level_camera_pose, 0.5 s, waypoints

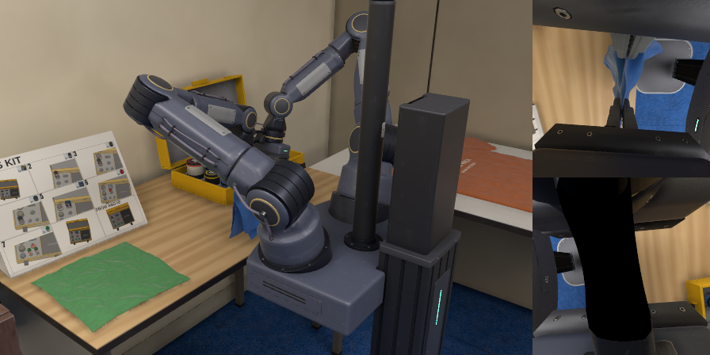R -5 613 1441, -18 97 -19, -72 0 69, 2. L -67 627 1376, -1 100 0, 72 0 -69, 4. Base. Camera 778, 0 38 92, 100 0 0
R499653610482597481428500569002 L483657594499600500572500431004 B500500500

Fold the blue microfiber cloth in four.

R493662614482597481428500569001 L477665598500600500572500431004
